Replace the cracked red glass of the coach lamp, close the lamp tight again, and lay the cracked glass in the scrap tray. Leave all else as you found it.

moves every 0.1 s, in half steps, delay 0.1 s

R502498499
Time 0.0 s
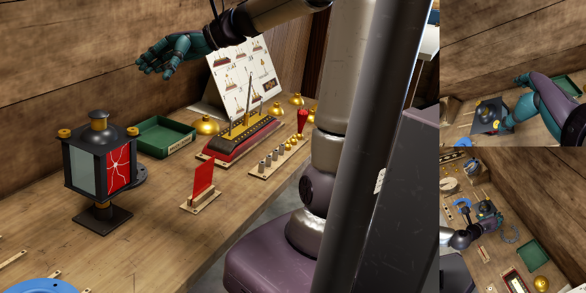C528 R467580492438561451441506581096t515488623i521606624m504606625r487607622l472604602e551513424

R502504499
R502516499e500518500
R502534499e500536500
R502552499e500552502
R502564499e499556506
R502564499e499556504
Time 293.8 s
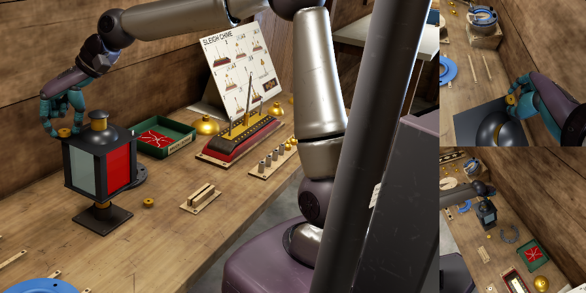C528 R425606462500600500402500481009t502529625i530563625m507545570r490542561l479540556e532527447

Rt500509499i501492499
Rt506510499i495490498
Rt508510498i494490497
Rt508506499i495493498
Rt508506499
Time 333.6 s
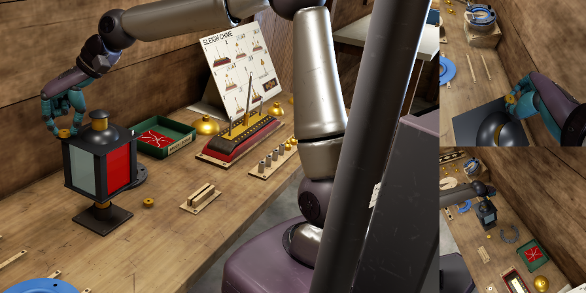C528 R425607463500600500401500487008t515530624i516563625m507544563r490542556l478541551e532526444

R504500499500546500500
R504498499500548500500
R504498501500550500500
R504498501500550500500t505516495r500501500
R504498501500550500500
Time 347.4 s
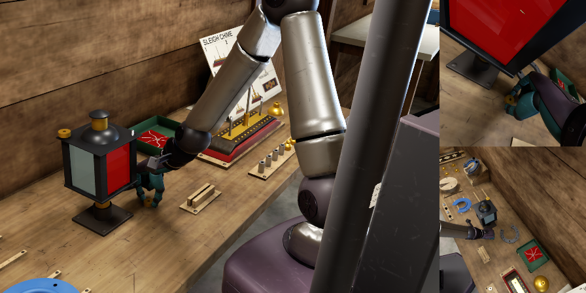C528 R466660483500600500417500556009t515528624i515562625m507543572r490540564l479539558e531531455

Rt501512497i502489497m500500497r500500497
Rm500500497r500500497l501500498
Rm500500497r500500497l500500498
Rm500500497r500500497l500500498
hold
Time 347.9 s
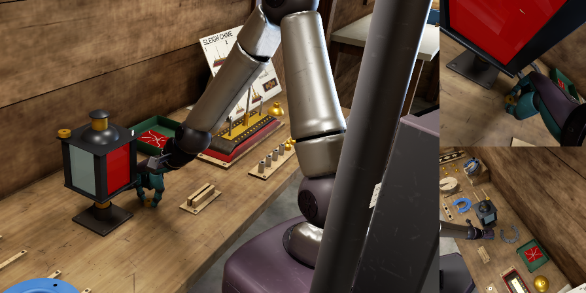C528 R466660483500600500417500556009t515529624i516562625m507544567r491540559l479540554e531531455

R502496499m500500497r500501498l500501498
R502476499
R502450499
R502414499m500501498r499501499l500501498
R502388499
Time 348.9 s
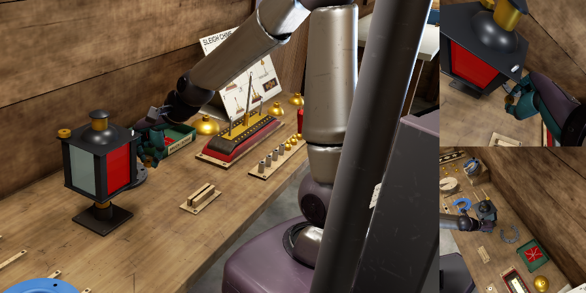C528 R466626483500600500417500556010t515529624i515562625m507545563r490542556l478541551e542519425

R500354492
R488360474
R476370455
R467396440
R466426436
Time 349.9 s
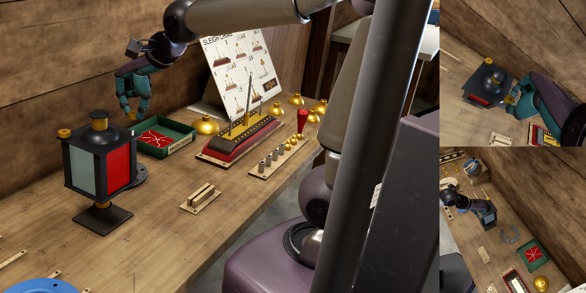C528 R459598471500600500417500556010t515529624i515562625m507545563r490542556l478541551e554517413

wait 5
R502500499
R500506500t500511497r500501499
R500510500
R500514500
R502514500
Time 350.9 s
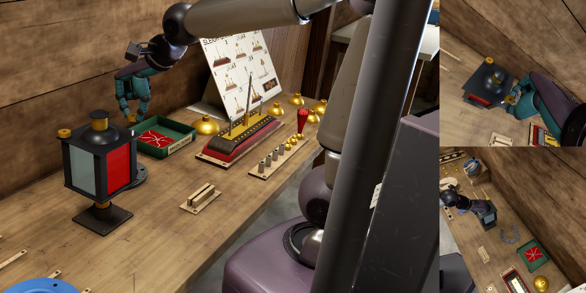C528 R459599471500600500417500556010t515529624i515562625m507545563r490543556l478541551e553517413

R502514499
R502514499
R502514500
R502514500
R504512501
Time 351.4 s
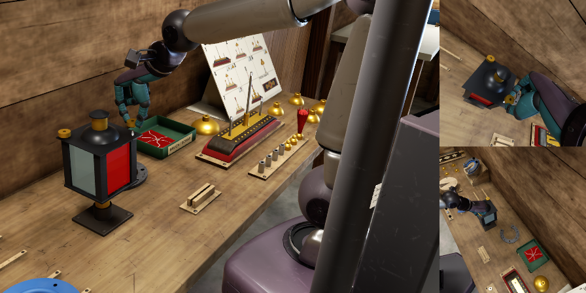C528 R459602471500600500417500556010t515529624i515562625m507545563r490543556l478541551e552517414

R504510501
R504510501
R502510500
R502508499
R502508499
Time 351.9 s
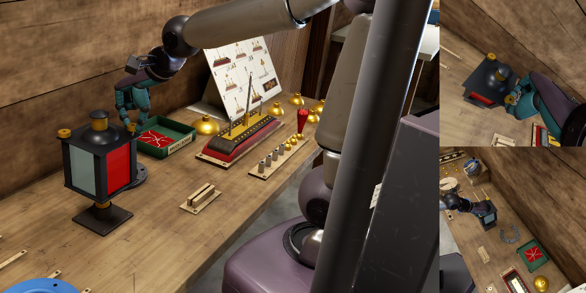C528 R459605471500600500417500556010t515529624i515562625m507545563r490543556l478541551e551517415

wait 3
Rt501510498i502491498
Rt500502499i500498499m500500501r500500501l500500501
Rt500495500i500505500m500500502r500499502l500499502
Rt497496500i502504500m500500503r500499503
Rt492498500i508502500m500500503l501499502
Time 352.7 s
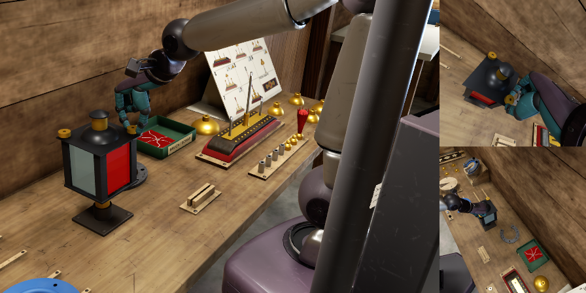C528 R459606471500600500417500556013t515526624i515564625m507545564r490542557l478541552e551517415

Rt487503500i512497500r500500502l501500502
Rt487507500i513493500m500500502
Rt492508500i507493500r500500501
Rt500509500i500492499m500500502r500500501l500500501
Rt507510499i495490497
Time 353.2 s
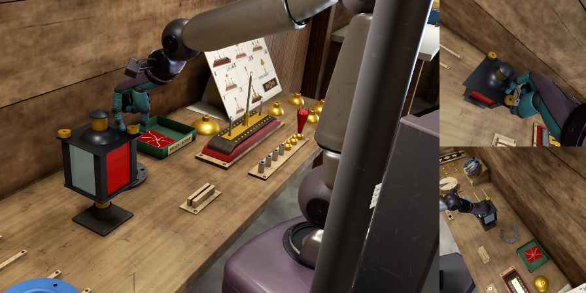C528 R459606471500600500417500556005t499531624i530559625m507545568r490542560l479541554e551517415

Rt508510499i494490497
Rt508505500i495493498
Rt508504500r500500501
Rt509504499i495494497l500500501
Rt510505498i495494497m500500501
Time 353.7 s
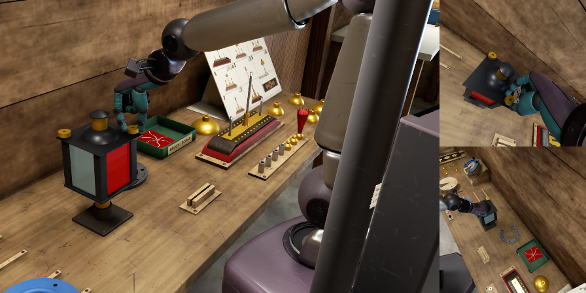C528 R459606471500600500417500556002t503534624i527557625m507545569r490542561l478540555e551517415

Rt510506498i494494497
Rt511507498i494493497
Rt510508498i494492497l501500500
Rt510509497
Ri498491497
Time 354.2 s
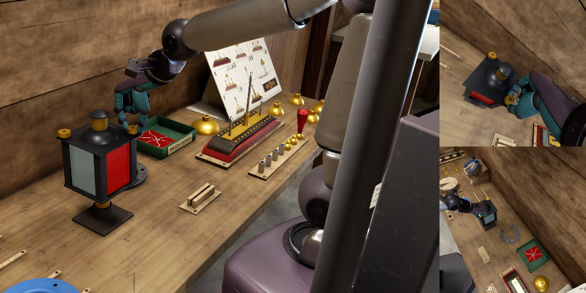C528 R459606471500600500417500556009t512528624i517561625m507545570r490542561l479540556e551517415

Rt503499500i498502500
Rt501496500i499505500
Ri501505500
Rt495498500i505502500
Rt489502500i510498500
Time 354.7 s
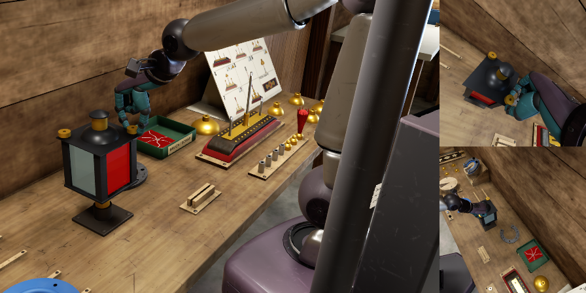C528 R459606471500600500417500556016t514525624i516566625m507545570r490542561l479540556e551517415

Rt486506500i513494500
Rt490508499i510493499
Rt497508499i503492499
Rt504509499i497491498
Rt508510499i494490497
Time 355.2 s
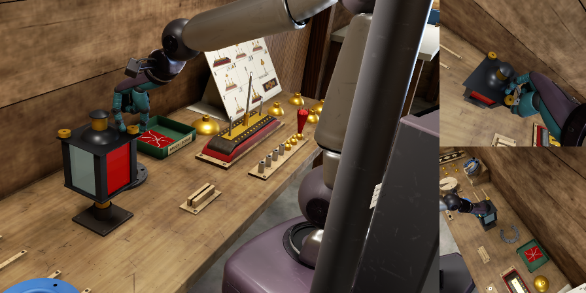C528 R459606471500600500417500556003t500533624i530557625m507545570r490542561l479540556e551517415

Rt509506500i495493498
hold
Rt508505500i495494498
Rt509505499
Rt510505498i494494497
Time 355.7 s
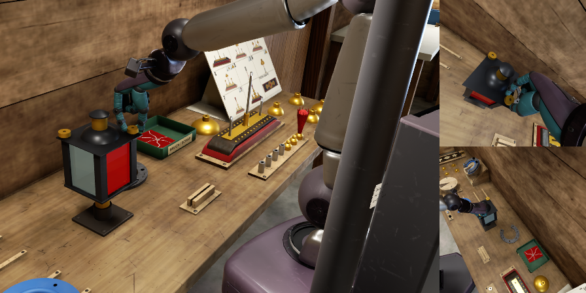C528 R459606471500600500417500556003t503533624i526558625m507545570r490542561l479540556e551517415

Rt511506498i494493497
Rt511507498i494493497
Rt510509498i495492497
Rt509510497
Rt505500499i498501499
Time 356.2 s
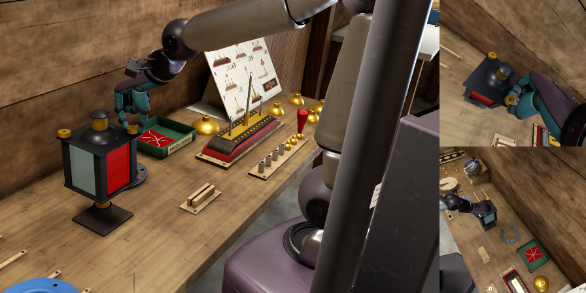C528 R459606471500600500417500556010t511528625i517562625m507545570r490542561l479540556e551517415

Rt503497499i499503499
Rt502496500i500504500
Rt498498500i503503500
Rt491501500i508500500
R502500500t486505500i512496500
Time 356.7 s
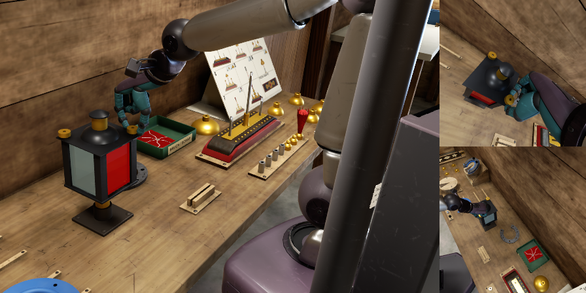C528 R459606471500600500417500556016t511525624i519566625m507545570r490542561l479540556e551517415

Rt487507500i512493500
Rt494508500i507493500
Rt502509500i499492499
Rt507510499i494490498
Rt508509499i494490497
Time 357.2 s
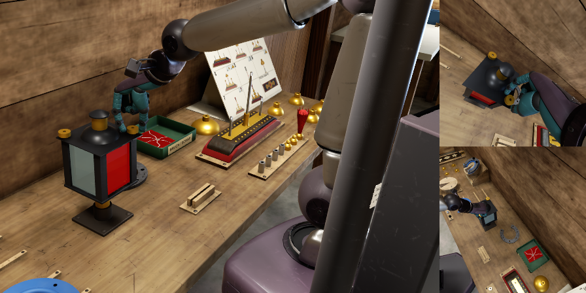C528 R459606471500600500417500556002t501534624i529557625m507545570r490542561l479540556e551517415

Rt509506500i496493498
Rt509505499i495493497
Rt510505499
Rt510506498i494494497
Rt511507498i494493497
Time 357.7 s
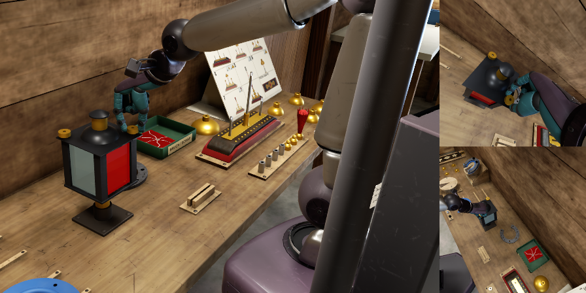C528 R459606471500600500417500556004t504532624i526558625m507545570r490542561l479540556e551517415

Rt512507498i494493497
Rt511508498i495492497
Rt510509497i496491496
Ri498491497
Rt503498500i498502500
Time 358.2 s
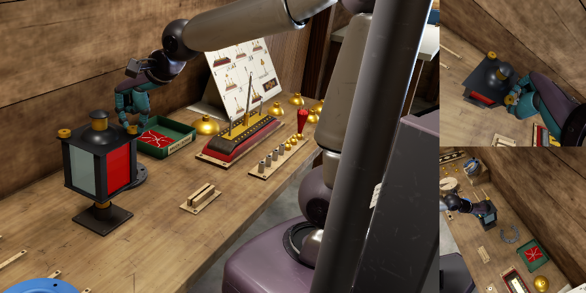C528 R459606471500600500417500556010t513528624i516562625m507545570r490542561l479540556e551517415

Rt502496500i500505500
Rt500496500i501504500
Rt495499500i507502500
Rt488503500i511497500
Rt486507500i513494500
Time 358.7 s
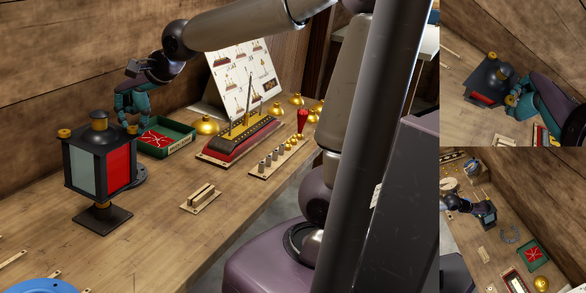C528 R459606471500600500417500556015t508525624i522565625m507545570r490542561l479540556e551517415

Rt491508500i509493500
Rt499508500i502492499
Rt506509499i496490498
Rt508510499i493490497
Rt509506500i495492498
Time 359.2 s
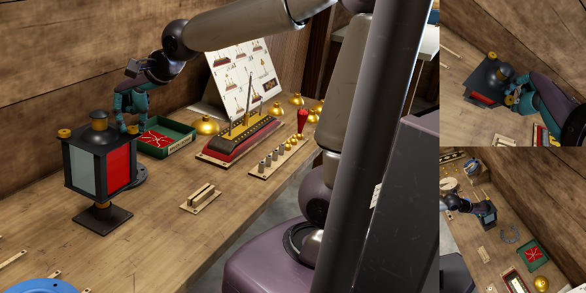C528 R459606471500600500417500556001t501534624i529557625m507545570r490542561l479540556e551517415

Rt509505499i495493497
Rt509505499i495493497
Rt510506498i494493496
Rt510506498i494493496
Rt510507498i494493497
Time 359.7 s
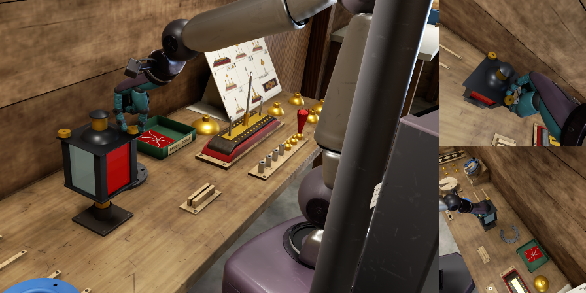C528 R459606471500600500417500556006t506531624i524559625m507545570r490542561l479540556e551517415

Rt510508498i495492497
Rt509509497i496491497
hold
Rt503499500i498501500
Rt502496500i499504500
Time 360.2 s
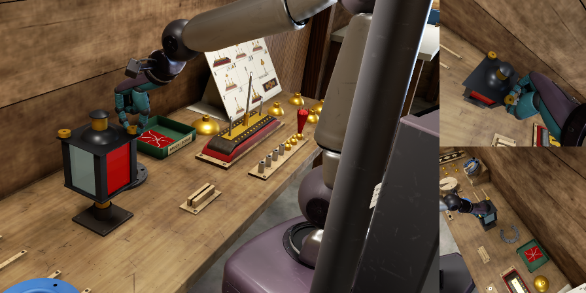C528 R459606471500600500417500556010t514528624i516562625m507545570r490542561l479540556e551517415

Rt501496500i500505500
Rt496498500i503503500
Rt490501500i509499500
Rt486505500i513495500
Rt488507500i512493500
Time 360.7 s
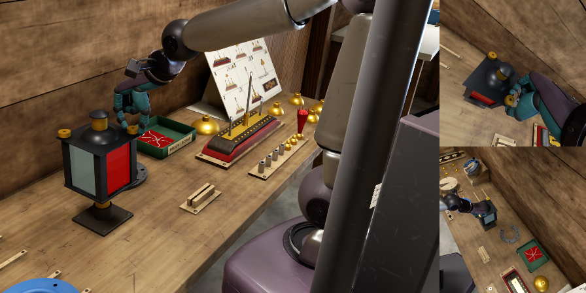C528 R459606471500600500417500556015t508525624i522565625m507545570r490542561l479540556e551517415

Rt495508499i505493499
Rt503510499i498491498
Rt508511499i494490497
Rt509506500i494492498
hold
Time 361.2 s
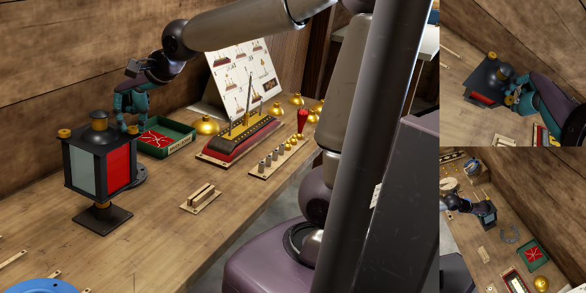C528 R459606471500600500417500556000t502535624i528556625m507545570r490542561l479540556e551517415

Rt508505499i495494497
Rt509505499i495494497
Rt510506498i495494497
Rt510506498i494493497
Rt511507498i495493497
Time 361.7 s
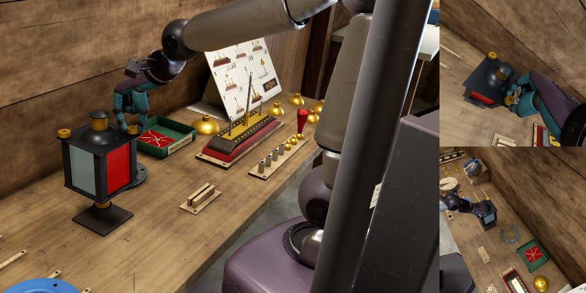C528 R459606471500600500417500556007t507531624i522560625m507545570r490542561l479540556e551517415

Ri495492497
Rt509510497
Rt504500500i496501500
Rt503498500i498503500
Rt502496500i499505500
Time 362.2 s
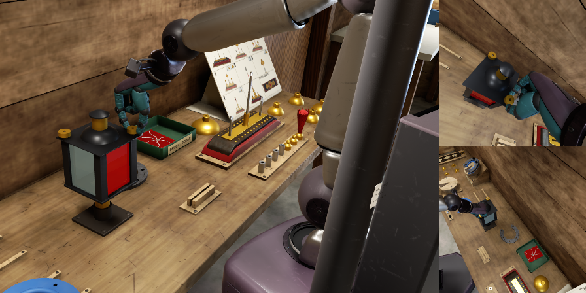C528 R459606471500600500417500556012t514527625i515563625m507545570r490542561l479540556e551517415

Rt499497499i503504499
Rt493499500i508501500
Rt487504500i512497500
Rt486507500i512493500
Rt492508499i507492499
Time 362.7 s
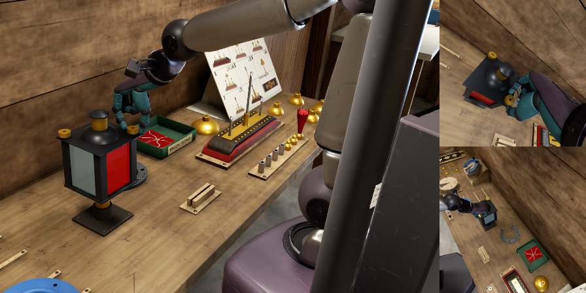C528 R459606471500600500417500556013t505526625i526564625m507545570r490542561l479540556e551517415

Rt500509499i500492499
Rt506510499i495491498
Rt508510499i494490498
Rt508505500i495493498
Rt509505500
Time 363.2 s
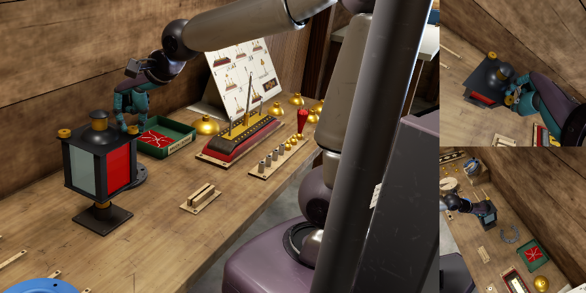C528 R459606471500600500417500556001t502535624i528556625m507545570r490542561l479540556e551517415

Rt509505499i495494497
Rt510505499i495494497
Rt511506498i495494497
Rt511507498i494493497
Rt511508498
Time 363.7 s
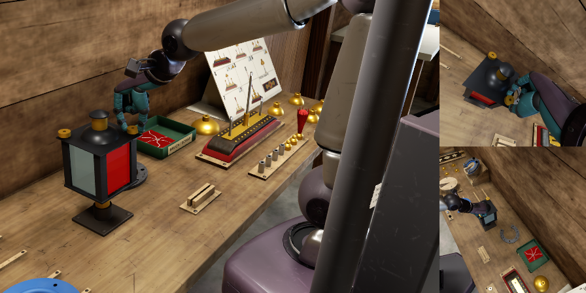C528 R459606471500600500417500556007t507530624i523560625m507545570r490542561l479540556e551517415

Rt510509497i495492497
hold
Rt504499499i498502499
Rt502497500i500505500
Rt501497500
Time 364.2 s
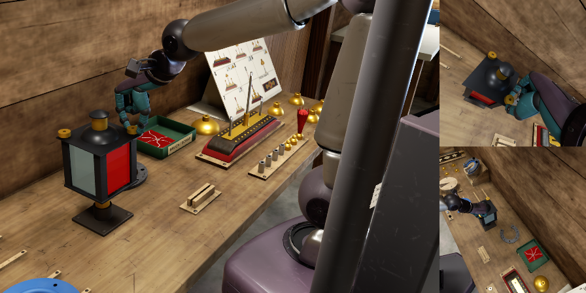C528 R459606471500600500417500556012t514526624i516563625m507545570r490542561l479540556e551517415

Rt495499500i505502500
Rt489502500i510498500
Rt486506500i513494500
Rt490508500i510493500
Rt497508499i503493499
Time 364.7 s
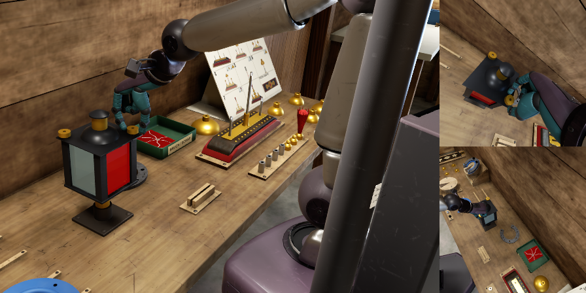C528 R459606471500600500417500556010t502528624i528562625m507545570r490542561l479540556e551517415

Rt504509499i497491498
Rt508510499i494490497
Rt509506500i495492498
Ri495493498
Rt509506499
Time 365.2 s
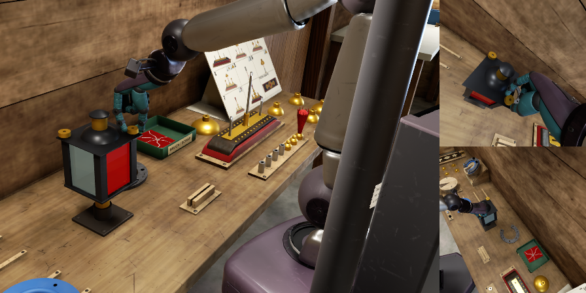C528 R459606471500600500417500556002t503534624i528557625m507545570r490542561l479540556e551517415

Rt510506499i495494497
Rt510506498i494494497
Rt511507498i493493497
Rt511508498i494492497
Rt511509498i496492497
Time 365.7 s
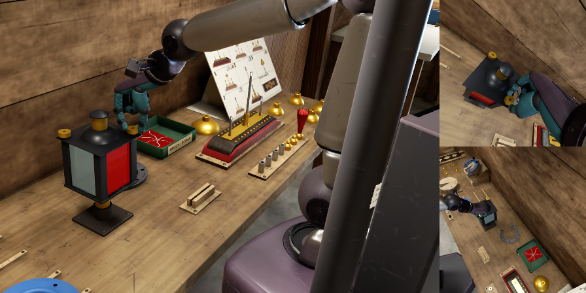C528 R459606471500600500417500556008t507530624i520561625m507545570r490542561l479540556e551517415

Ri498491497
Rt505500499i498501499
Rt503497499i499503499
Rt502496499i500504499
Rt498497500i503503500
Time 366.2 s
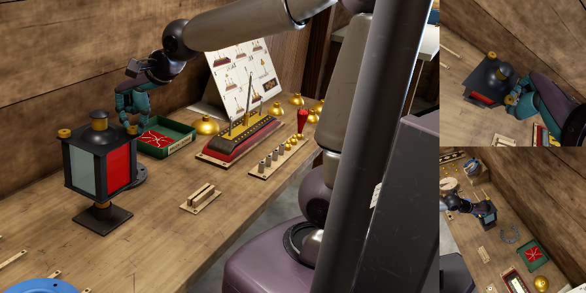C528 R459606471500600500417500556013t514526624i516564625m507545570r490542561l479540556e551517415

Rt492500500i508500500
Rt487505500i512496500
Rt487508500i512493500
Rt493508500i506493500
Rt501509500i499492499
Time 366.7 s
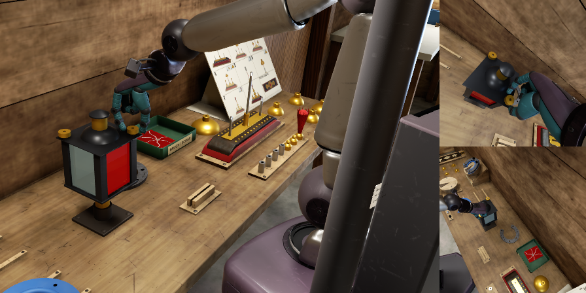C528 R459606471500600500417500556008t500529624i530561625m507545570r490542561l479540556e551517415

Rt508510499i495490498
Rt508509499i494490498
Rt509505500i495493498
Rt509505499i495493497
Rt510505499i495493497
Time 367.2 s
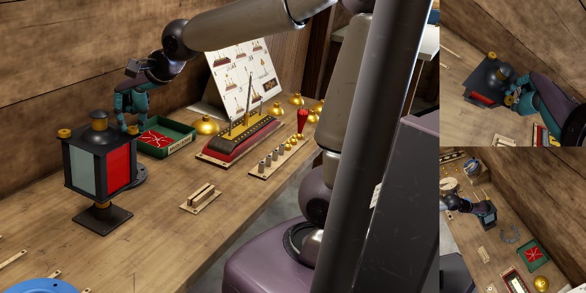C528 R459606471500600500417500556002t502534624i527557626m507545570r490542561l479540556e551517415

Rt511505498i495493496
Rt511506498i494493496
Rt511507498i494493497
Rt511508498i495492497
Rt510509498i496491497
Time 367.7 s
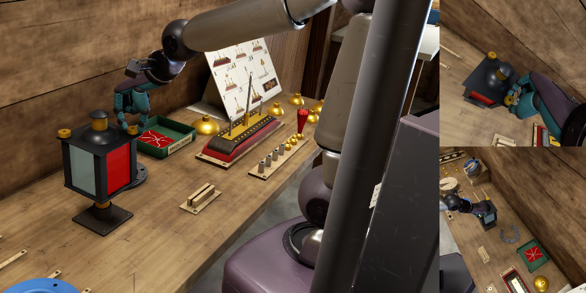C528 R459606471500600500417500556008t509530624i520561625m507545570r490542561l479540556e551517415

hold
Rt503498500i498502500
Rt501495500i499505500
R502500499t499496500i501504500
Rt494499500i506502500
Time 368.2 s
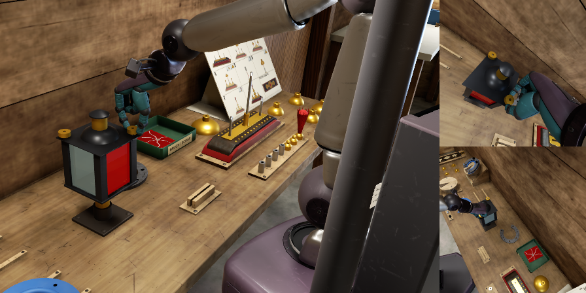C528 R459606471500600500417500556014t514525624i515565625m507545570r490542561l479540556e551517415

Rt488503500i511497500
Rt486507500i513494500
Rt491508499i509492499
Rt499508499i502492499
Rt506509499i496491498
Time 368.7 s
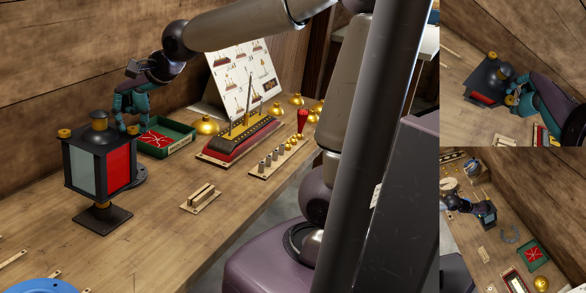C528 R459606471500600500417500556006t499531624i530559625m507545570r490542561l479540556e551517415

Rt508510499i494490498
Rt508506500i495493498
Rt508505500
Rt509505499i495494497
Rt510505499i495494497
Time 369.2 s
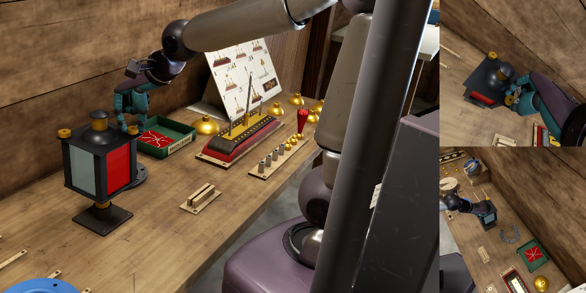C528 R459606471500600500417500556003t504533624i526558625m507545570r490542561l479540556e551517415

Rt510506498i494493497
Rt510507498i494493497
Rt510508497i494492496
Rt509509497
Rt508510497i498491497
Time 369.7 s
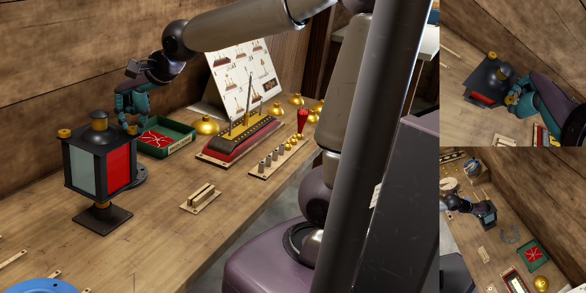C528 R459606471500600500417500556009t511529624i518561625m507545570r490542561l479540556e551517415

Rt503499500i498501500
Rt502496500i499504500
Rt501496500i500504500
Rt496497500i504503500
Rt490501500i509499500
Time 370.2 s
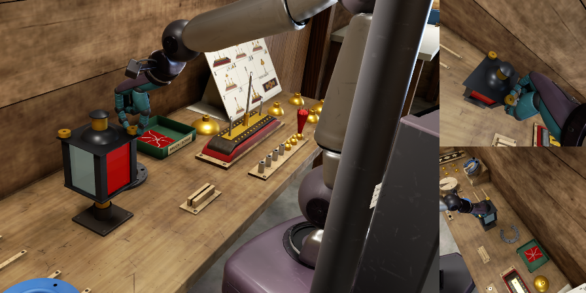C528 R459606471500600500417500556016t514525624i517566625m507545570r490542561l479540556e551517415

Rt486505500i513495500
Rt488508500i511493500
Rt495508499i505493499
Rt503509499i498491498
Rt508510499i494490498
